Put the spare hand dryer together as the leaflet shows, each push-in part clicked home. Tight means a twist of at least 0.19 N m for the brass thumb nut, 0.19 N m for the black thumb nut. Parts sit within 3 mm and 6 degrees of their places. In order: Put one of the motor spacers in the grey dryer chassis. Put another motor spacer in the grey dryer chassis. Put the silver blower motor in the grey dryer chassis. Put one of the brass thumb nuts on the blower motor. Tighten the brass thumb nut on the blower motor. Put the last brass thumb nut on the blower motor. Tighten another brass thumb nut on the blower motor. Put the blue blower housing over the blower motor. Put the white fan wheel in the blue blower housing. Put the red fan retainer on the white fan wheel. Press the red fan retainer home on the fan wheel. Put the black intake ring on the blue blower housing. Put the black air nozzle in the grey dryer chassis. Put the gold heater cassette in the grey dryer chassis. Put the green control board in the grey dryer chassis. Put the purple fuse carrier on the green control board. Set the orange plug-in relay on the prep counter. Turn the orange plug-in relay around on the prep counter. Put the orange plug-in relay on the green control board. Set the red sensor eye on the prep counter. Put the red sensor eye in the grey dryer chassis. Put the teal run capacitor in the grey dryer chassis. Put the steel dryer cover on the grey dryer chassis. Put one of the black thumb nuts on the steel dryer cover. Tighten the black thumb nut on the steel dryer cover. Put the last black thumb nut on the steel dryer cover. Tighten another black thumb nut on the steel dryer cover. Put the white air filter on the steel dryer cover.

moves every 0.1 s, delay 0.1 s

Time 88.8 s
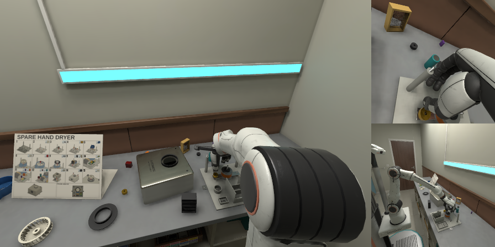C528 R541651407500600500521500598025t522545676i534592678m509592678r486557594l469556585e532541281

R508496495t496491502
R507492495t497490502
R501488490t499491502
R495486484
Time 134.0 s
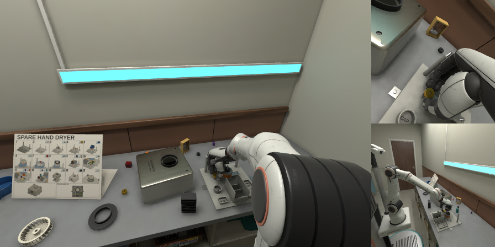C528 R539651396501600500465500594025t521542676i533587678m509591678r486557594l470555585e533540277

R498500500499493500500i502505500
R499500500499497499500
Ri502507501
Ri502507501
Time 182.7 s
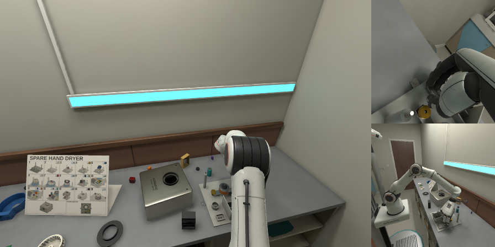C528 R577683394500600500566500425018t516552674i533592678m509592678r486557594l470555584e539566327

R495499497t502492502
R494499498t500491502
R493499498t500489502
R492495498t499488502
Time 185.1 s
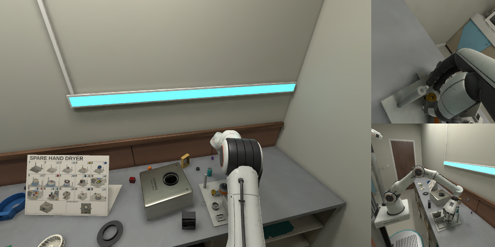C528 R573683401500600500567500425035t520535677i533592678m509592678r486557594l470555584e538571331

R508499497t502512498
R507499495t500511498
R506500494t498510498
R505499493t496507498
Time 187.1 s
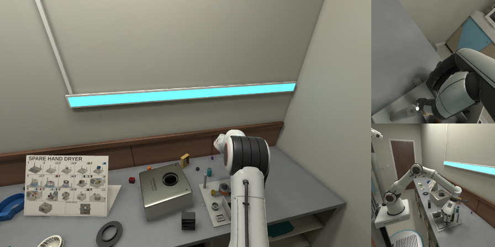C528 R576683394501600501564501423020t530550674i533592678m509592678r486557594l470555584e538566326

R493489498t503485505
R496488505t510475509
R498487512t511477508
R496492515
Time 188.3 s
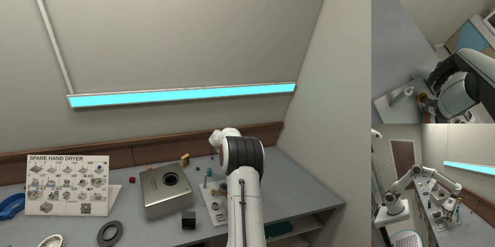C528 R570678399500600500566500425029t521541676i533592678m509593678r486557594l470555584e536567328

R500512502
R504511500
R506508499t501501500
R506503501t502503500
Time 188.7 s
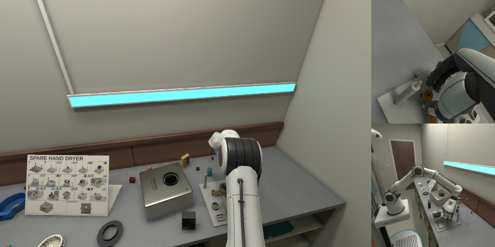C528 R571683400500600500567500425033t520537677i533592678m509593678r486557594l470555584e537570331

R506499501t503505500
R507499501t503506499
R508499500t504508499
R509499499t504509499
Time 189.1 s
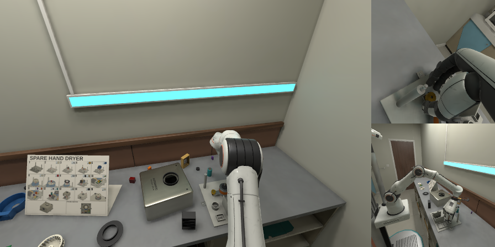C528 R573684401500600500567500425035t521535677i533592678m509593678r486557594l470555584e538571331

R509499498t503510498
R508499497t501511498
R506499496t499511498
R506499494
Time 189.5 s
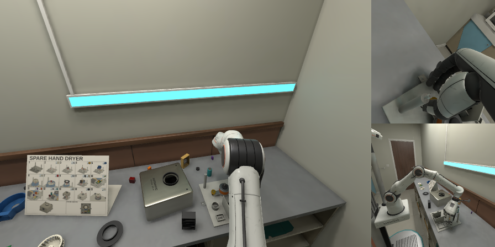C528 R576684401500600500566500425031t525540677i533592678m509593678r486557594l470555584e539571331

R505499493t497508498
R504499493t495506498
R504499492
R504500490t494509497
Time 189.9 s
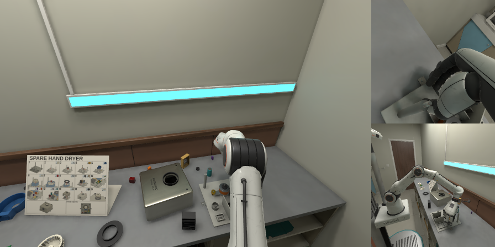C528 R577683400500600501566500425032t525538677i533592678m509593678r486557594l470555584e539570331

R503500489t494511497
R501500488t493514497
R500500488t492518496
R499500487t490521495
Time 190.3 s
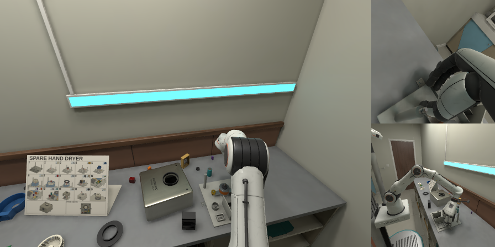C528 R578683397500600501566501425040t527531678i533592678m509593678r486557594l470555584e540568328

R497500486t489524495
R496500486t487526494
R495501486t484529493
R494501486t482532492
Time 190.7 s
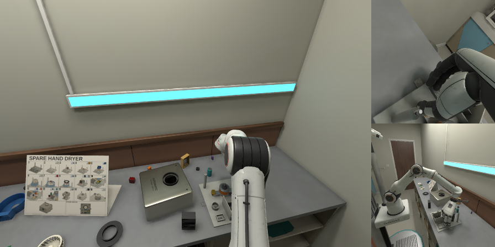C528 R578683396500600502565501424041t532529679i533592678m509593678r486557594l470555584e539567327

R493501485t480534491
R491501485t478536490
R490501485t477537489
R489500484t476537488
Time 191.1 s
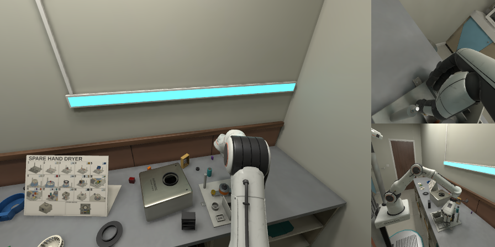C528 R576683395501600503565502424039t535532678i533592678m509593678r486557594l470555584e539566326

R488496483t475537487
R488491483t472538487
R491486497t485506497
R497486512t506480508
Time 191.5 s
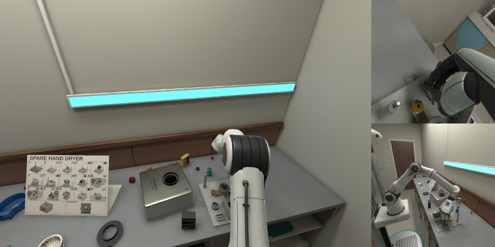C528 R573681392500600501565500424002t511569666i533592678m509593678r486557594l470555584e538564326

R496493516t510475509
R493499514t509481506
R494501507
R498499501
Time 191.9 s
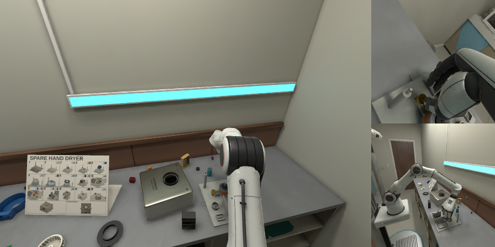C528 R570678398500600500566500425028t521542676i533592678m509593678r486557594l470555584e536567328

hold
Rt500499500
R500500500
R498504502
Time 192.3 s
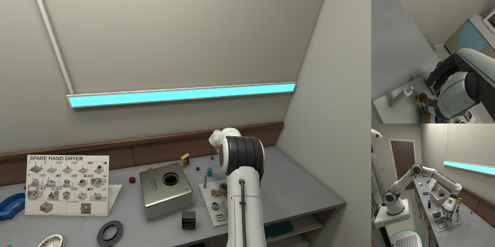C528 R570678399500600500566500425029t521541676i533592678m509593678r486557594l470555584e536567328

R497509503
R500512501
R504510499
R506507499
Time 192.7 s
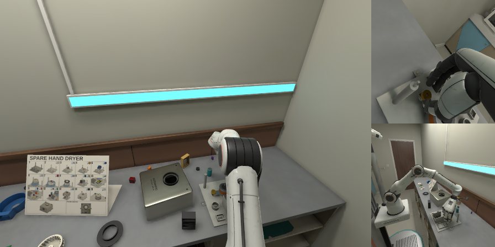C528 R570683400500600500566500425033t520538677i533592678m509593678r486557594l470555584e537569330

R506503502t502504500
R507500502
R508499501t504507500
R508499500
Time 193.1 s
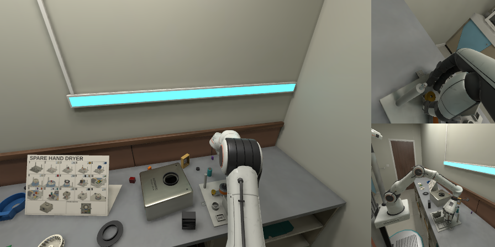C528 R572684401500600500567500425035t519536677i533592678m509593678r486557594l470555584e537571331

R508499499t504509499
R508499498t502510498
R508499497t501511497
R507499496t499511497
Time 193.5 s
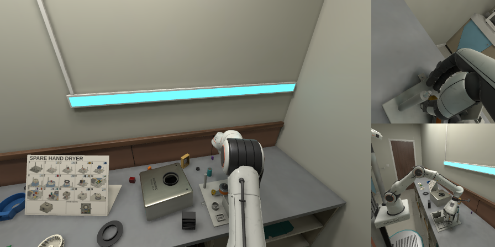C528 R575684401500600500566500425033t524537678i533592678m509593678r486557594l470555584e538571332

R506499494t498510498
R505499493
R504499493t496506498
R504500492t495508498
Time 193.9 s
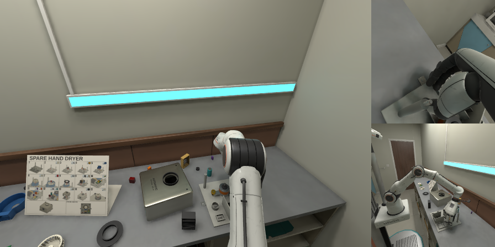C528 R577684400500600500566500425031t525540677i533592678m509593678r486557594l470555584e539571331

R504500490
R503500489t494512497
R501500488
R500500488t492518496
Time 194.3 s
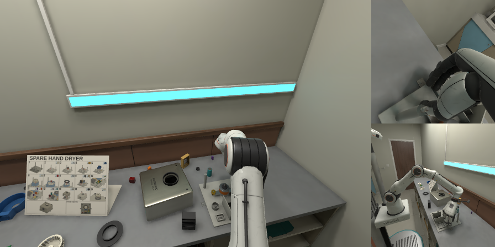C528 R578683398500600501566501425038t526533678i533592678m509593678r486557594l470555584e540569329

R499500487t491520495
R498501486t489523494
R496501486t486526494
R495501486t484529493
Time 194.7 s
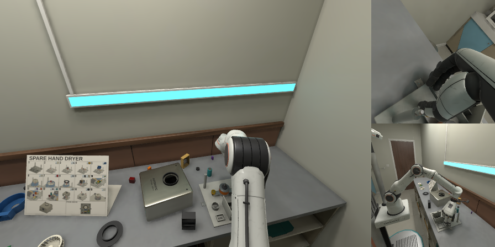C528 R578683396500600502565501424041t531529678i533592678m509593678r486557594l470555584e539567327

R494501485t482532492
R493501485t480534491
R491501485t478536490
R490501485t477537489
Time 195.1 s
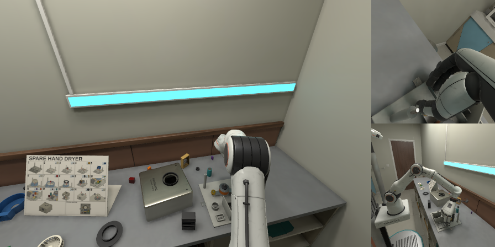C528 R577683395501600503565502424040t534530678i533592678m509593678r486557594l470555584e539566326

R489500485t476538488
R488496483t475538488
R488492483t473538487
R491486497t484506496
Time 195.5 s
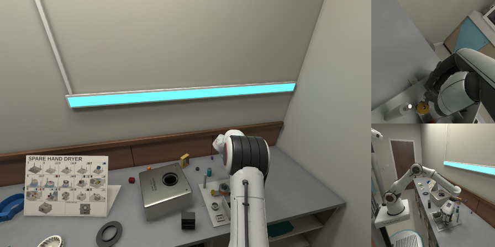C528 R573683392500600500564500423007t516564669i533592678m509593678r486557594l470555584e538566326

R497486512t505479507
R496493516t509474509
R493499514t509481506
R494500507t504491503
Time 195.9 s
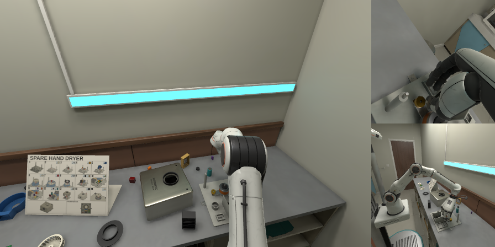C528 R571678397500600500566500425024t518546675i533592678m509593678r486557594l470555584e537566327

R498499501
hold
hold
R499504502
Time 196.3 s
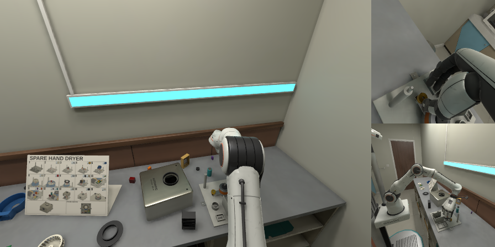C528 R570678398500600500566500425030t521540677i533592678m509593678r486557594l470555584e536567328

R498509503
R500512502
R503511500
R506507499
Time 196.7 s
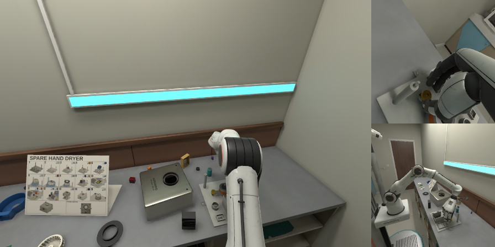C528 R570683400500600500566500425033t520538677i533592678m509593678r486557594l470555584e537570331

R506502501t502504499
R507499502t503506499
R508500501t504507499
R508500500t504508499
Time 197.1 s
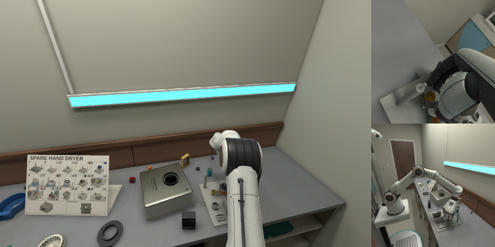C528 R572684401500600500567500425035t519536677i533592678m509593678r486557594l470555584e537571331

R508499499t504509499
R508499498t503510498
R508499497t501511498
R507499495t499511498
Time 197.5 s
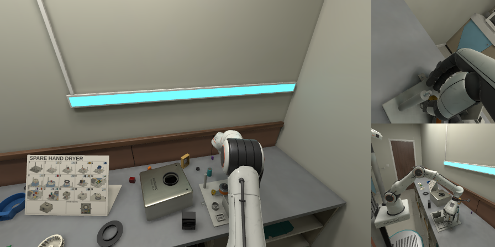C528 R575684401500600500566500425033t525538677i533592678m509593678r486557594l470555584e538571332

R506499494
R505499493t496507498
R504499493
R504499492t495508498
